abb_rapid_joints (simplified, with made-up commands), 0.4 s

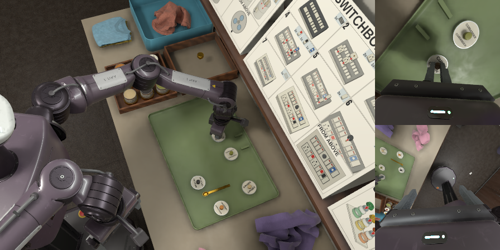R joints 170 24 -119 114 -68 68 -157, 334 -80 491, 0 0 -100, -48 -88 0, 110. L joints 72 44 -91 46 -71 0 75, 561 433 26, 0 0 -100, -29 -96 1, 13. Torso joints 794. Base. Camera 503 -262 1327, -5 48 -87, 99 12 1
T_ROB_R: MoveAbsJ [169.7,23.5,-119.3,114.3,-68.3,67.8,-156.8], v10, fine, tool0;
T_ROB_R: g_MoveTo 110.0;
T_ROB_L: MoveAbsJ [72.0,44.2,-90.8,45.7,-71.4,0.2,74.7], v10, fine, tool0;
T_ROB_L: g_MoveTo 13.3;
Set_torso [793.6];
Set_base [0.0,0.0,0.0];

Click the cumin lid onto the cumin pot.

T_ROB_R: MoveAbsJ [169.9,23.4,-119.2,114.2,-68.4,68.0,-156.8], v10, fine, tool0;
T_ROB_L: MoveAbsJ [74.9,54.2,-91.9,58.0,-73.4,1.0,77.0], v150, fine, tool0;
T_ROB_L: g_MoveTo 0.4;
Set_torso [792.4];
